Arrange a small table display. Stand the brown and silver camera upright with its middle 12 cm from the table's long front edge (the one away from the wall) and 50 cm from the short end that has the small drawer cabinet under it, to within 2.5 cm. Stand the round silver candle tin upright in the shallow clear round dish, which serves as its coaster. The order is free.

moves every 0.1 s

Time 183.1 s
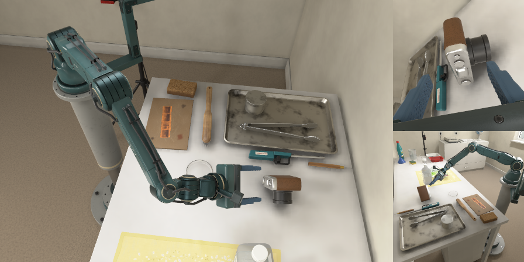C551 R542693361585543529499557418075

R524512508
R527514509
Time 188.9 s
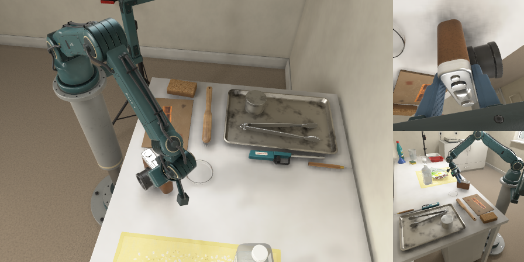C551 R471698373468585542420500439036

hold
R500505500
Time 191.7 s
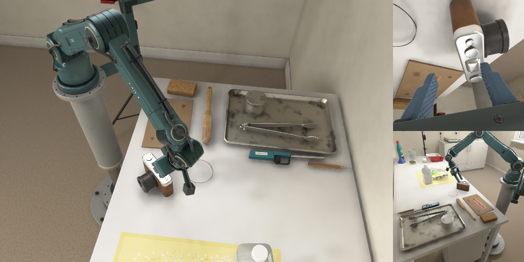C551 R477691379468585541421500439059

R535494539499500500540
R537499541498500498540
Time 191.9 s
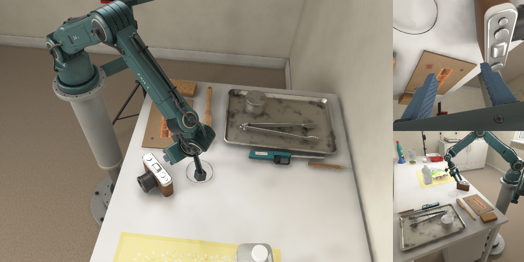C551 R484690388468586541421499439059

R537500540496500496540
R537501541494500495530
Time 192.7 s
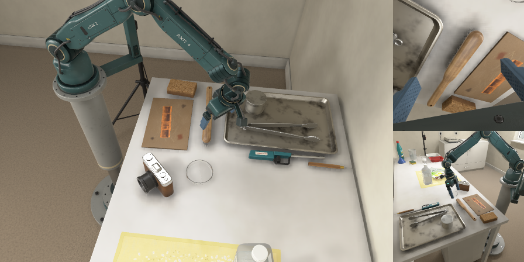C551 R516691422481595524420499439110

R537501540493500494500
R538501540493500494500
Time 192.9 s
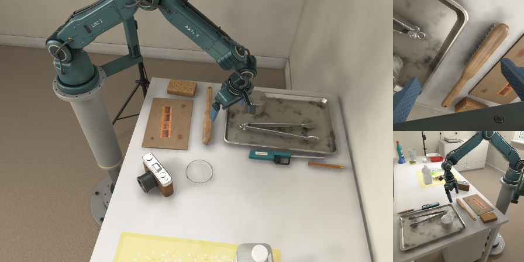C551 R522691429484597520420500439110

R538500539493500494500
R537502539493500494500
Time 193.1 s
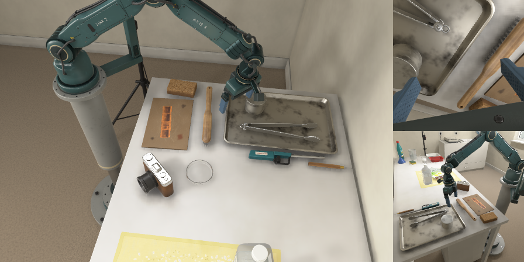C551 R533691439489599513420500439110

R536503538493500495500
R533506534493500495500
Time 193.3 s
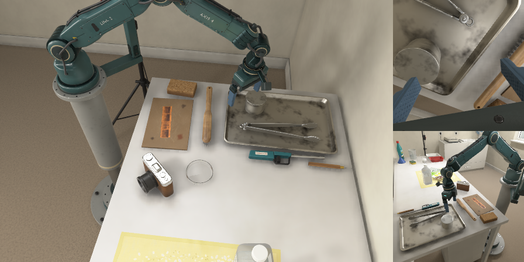C551 R538691445492599509420499439110

R529509530494500494500
R522512523495500495500
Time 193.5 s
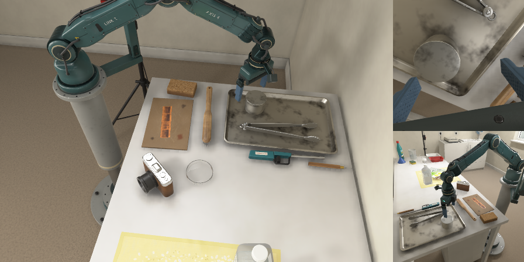C551 R547693454497600503420499439110

R516512518497500497500
R509508510
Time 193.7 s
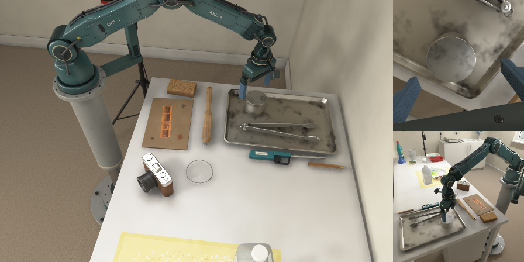C551 R550696458499600501420500440110

hold
hold
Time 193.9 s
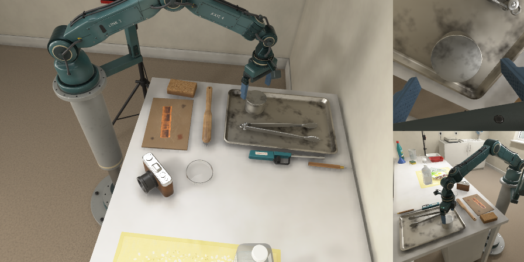C551 R551697459499600501420500440110

hold
R502513497
R504525495
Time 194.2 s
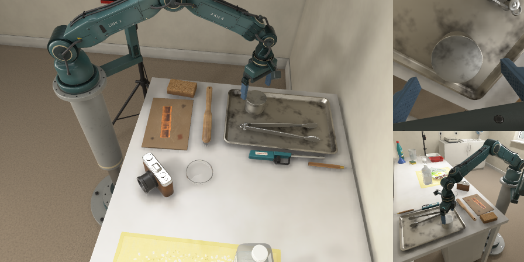C551 R552699459500600501420500439110

R503529495
R502526498
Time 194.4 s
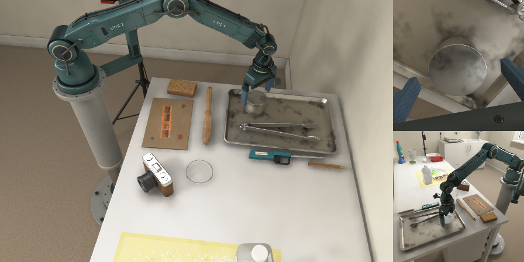C551 R552705458499600501420500439110

R500522499
R500516500
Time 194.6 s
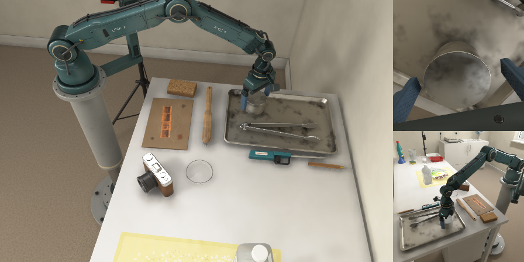C551 R552710457499600501420500439110

R500508500
R500503500
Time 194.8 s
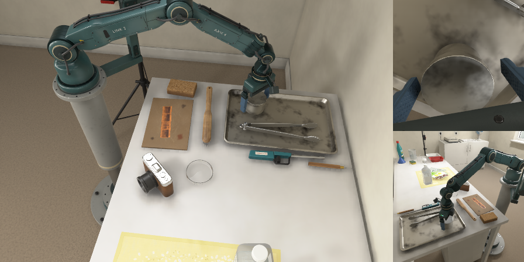C551 R552712457499600501420500439110

hold
R500500500499500500460
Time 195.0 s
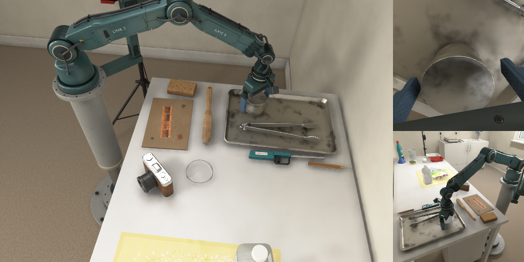C551 R553712457499600501420500439110

R500500500499500500460
R500500500500500500460
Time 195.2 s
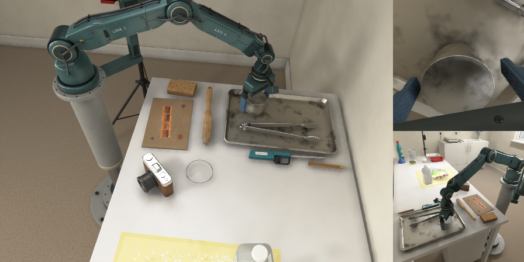C551 R553712457499600500420499439110

hold
R500500500500500500460
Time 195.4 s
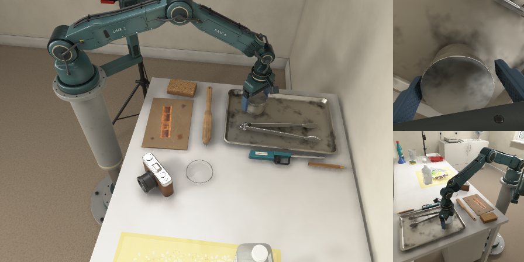C551 R553712457499600500420500439085

R500500500500500500476
hold
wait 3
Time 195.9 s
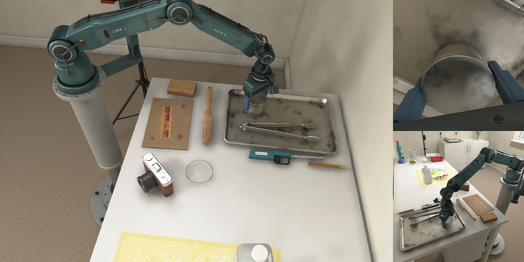C551 R553712457499600500420500439078

R499488499
R497475497
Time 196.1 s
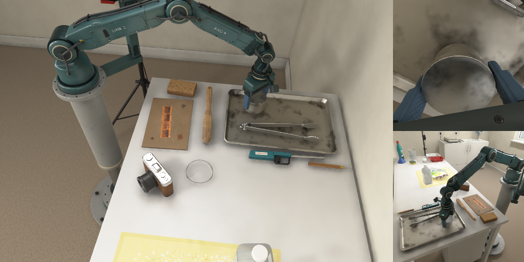C551 R552709457500600500420500439078

R490468485
R481470472
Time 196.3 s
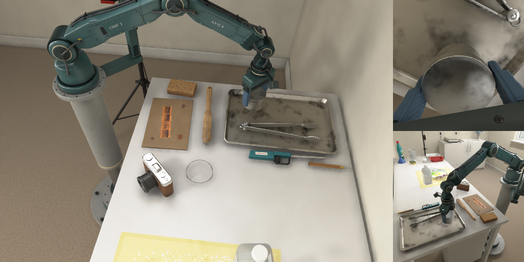C551 R549702453500600500420500439078

R474479462
R469490458
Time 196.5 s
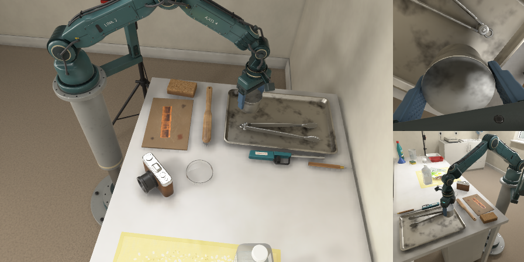C551 R545699447500600500420500439078

R467497455
R467498455
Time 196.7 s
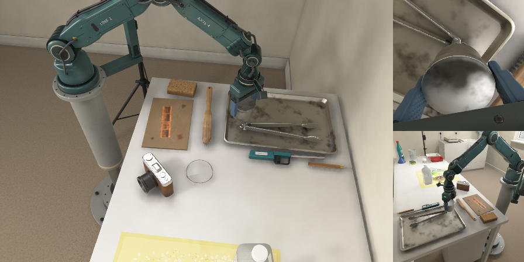C551 R536698435500600500420500439078

R467499454
R467499455
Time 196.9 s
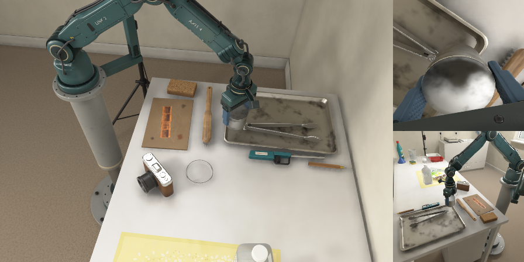C551 R531698427500600500420500439078

R467500455
R467500455
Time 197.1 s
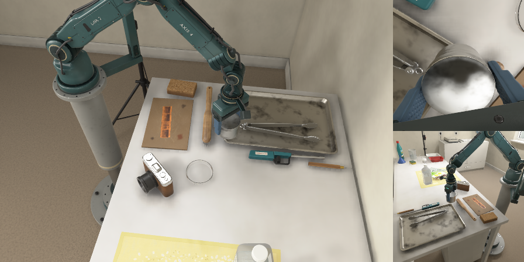C551 R524698418500600500420500439078

R467499455
R467499455
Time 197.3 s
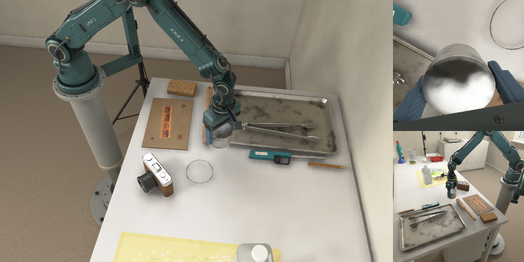C551 R517698408500600500420500439078

R468500456
R470502458
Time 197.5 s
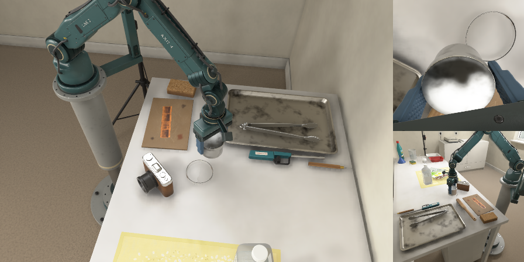C551 R510698398500600500420500439078

R473505463
R479509472
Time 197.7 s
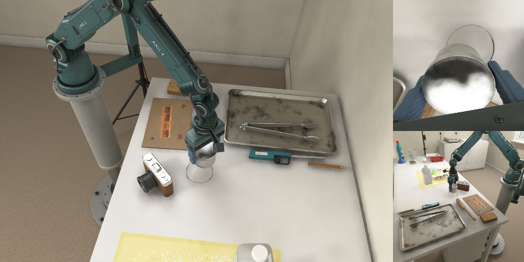C551 R504699390500600500420500439078

R487514482
R493517491
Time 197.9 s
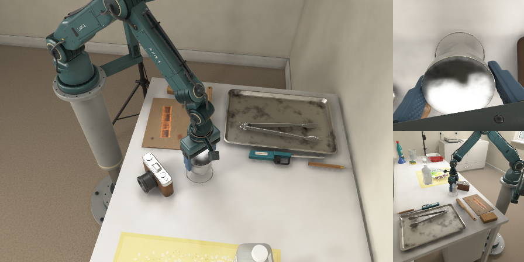C551 R500703385499600500420500439078

R498511497
hold
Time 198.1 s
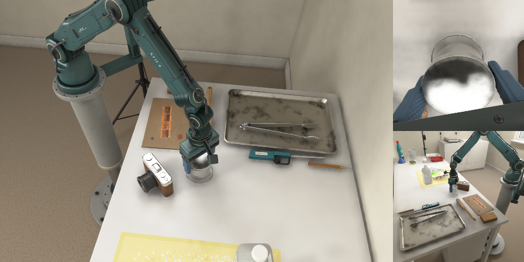C551 R500705385499600500420500439078

R500499500
hold
hold
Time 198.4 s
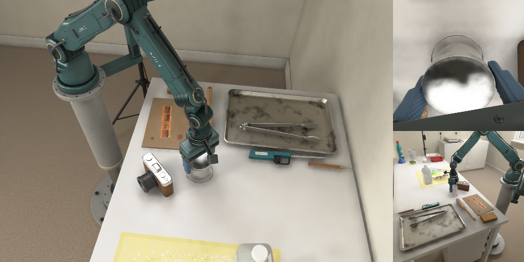C551 R500705385499600500420500439078

R501506500
R501513500
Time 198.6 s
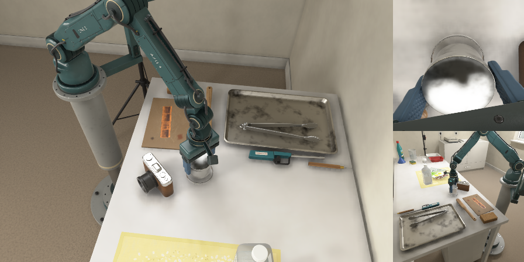C551 R500706385499600500420500440078

R500514501
R500511501
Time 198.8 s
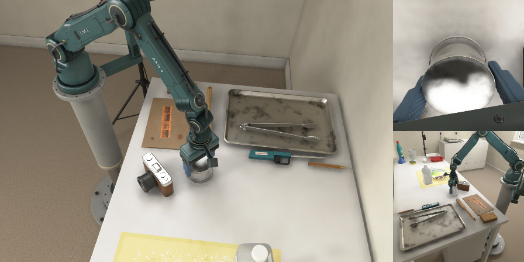C551 R500709385499600500420500440078

R500508500
R500506500
